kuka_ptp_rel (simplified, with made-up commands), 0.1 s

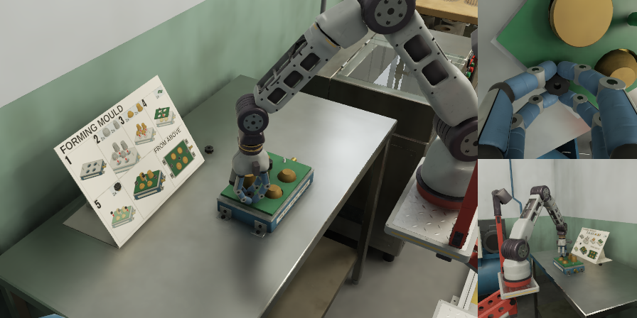R joints -36 33 106 0 40 167, 712 317 78, 1 0 -100, -65 -76 -1, 0, tips 19 -8 146, 18 7 146, -18 8 146, -18 -7 145. Torso joints 430. Base. Camera 189 1232 981, 42 -69 -60, -85 -52 0

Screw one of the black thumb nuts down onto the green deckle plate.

SET_thumb({thumb_x 0.0, thumb_y -2.4, thumb_z -0.6})
SET_index({index_x 0.0, index_y 1.8, index_z -0.4})
SET_middle({middle_x 0.0, middle_y 2.6, middle_z -0.2})
SET_ring({ring_x 0.0, ring_y -2.0, ring_z -0.3})
